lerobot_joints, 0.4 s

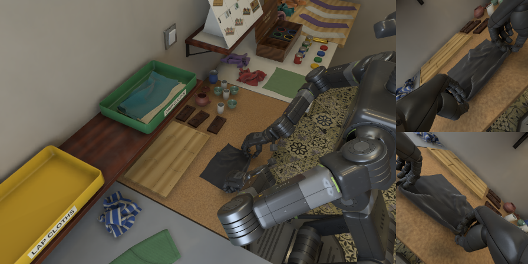R joints 42 33 -91 111 6 -70 82, 356 -56 23, -1 3 -100, 98 18 0, 12, tips 15 33 125, 20 59 125, 5 61 125, -13 59 122, -28 62 109. L joints 61 44 -117 117 3 -60 99, 339 137 21, -1 -3 -100, -98 20 0, 10, tips 16 -34 124, 20 -59 125, 4 -59 125, -13 -60 122, -28 -62 109. Torso joints 373. Base. Camera 142 795 1047, 35 -60 -72, -87 -50 0
{"right_j1.pos": 42.4, "right_j2.pos": 33.2, "right_j3.pos": -90.8, "right_j4.pos": 110.7, "right_j5.pos": 5.6, "right_j6.pos": -69.9, "right_j7.pos": 82.1, "right_grip.pos": 13, "right_thumb_x.pos": 15.2, "right_thumb_y.pos": 32.8, "right_thumb_z.pos": 124.7, "right_index_x.pos": 20.3, "right_index_y.pos": 58.9, "right_index_z.pos": 124.7, "right_middle_x.pos": 4.9, "right_middle_y.pos": 61.0, "right_middle_z.pos": 125.4, "right_ring_x.pos": -12.9, "right_ring_y.pos": 59.0, "right_ring_z.pos": 122.0, "right_little_x.pos": -27.9, "right_little_y.pos": 61.7, "right_little_z.pos": 109.4, "left_j1.pos": 61.4, "left_j2.pos": 44.2, "left_j3.pos": -116.6, "left_j4.pos": 117.1, "left_j5.pos": 3.3, "left_j6.pos": -60.3, "left_j7.pos": 99.4, "left_grip.pos": 10, "left_thumb_x.pos": 15.7, "left_thumb_y.pos": -33.8, "left_thumb_z.pos": 124.3, "left_index_x.pos": 20.4, "left_index_y.pos": -59.0, "left_index_z.pos": 125.2, "left_middle_x.pos": 3.7, "left_middle_y.pos": -58.7, "left_middle_z.pos": 125.1, "left_ring_x.pos": -12.8, "left_ring_y.pos": -59.5, "left_ring_z.pos": 121.9, "left_little_x.pos": -27.9, "left_little_y.pos": -61.8, "left_little_z.pos": 109.4, "t1.pos": 373.2, "forward.pos": 0.0, "left.pos": 0.0, "turn_left.pos": 0.0}

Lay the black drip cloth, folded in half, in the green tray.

{"right_j1.pos": 42.4, "right_j2.pos": 33.1, "right_j3.pos": -90.8, "right_j4.pos": 110.6, "right_j5.pos": 5.7, "right_j6.pos": -70.0, "right_j7.pos": 82.1, "right_grip.pos": 19, "right_thumb_x.pos": 15.2, "right_thumb_y.pos": 31.6, "right_thumb_z.pos": 123.9, "right_index_x.pos": 20.3, "right_index_y.pos": 63.2, "right_index_z.pos": 125.6, "right_middle_x.pos": 4.9, "right_middle_y.pos": 65.9, "right_middle_z.pos": 126.0, "right_ring_x.pos": -12.9, "right_ring_y.pos": 62.7, "right_ring_z.pos": 122.0, "right_little_x.pos": -27.9, "right_little_y.pos": 64.2, "right_little_z.pos": 109.4, "left_j1.pos": 61.4, "left_j2.pos": 44.2, "left_j3.pos": -116.6, "left_j4.pos": 117.1, "left_j5.pos": 3.3, "left_j6.pos": -60.3, "left_j7.pos": 99.4, "left_grip.pos": 16, "left_thumb_x.pos": 14.7, "left_thumb_y.pos": -31.8, "left_thumb_z.pos": 124.3, "left_index_x.pos": 21.4, "left_index_y.pos": -62.0, "left_index_z.pos": 125.2, "left_middle_x.pos": 3.7, "left_middle_y.pos": -61.7, "left_middle_z.pos": 125.1, "left_ring_x.pos": -12.8, "left_ring_y.pos": -62.5, "left_ring_z.pos": 121.9, "left_little_x.pos": -27.9, "left_little_y.pos": -64.8, "left_little_z.pos": 109.4, "t1.pos": 373.2, "forward.pos": 0.0, "left.pos": -0.1, "turn_left.pos": 0.0}
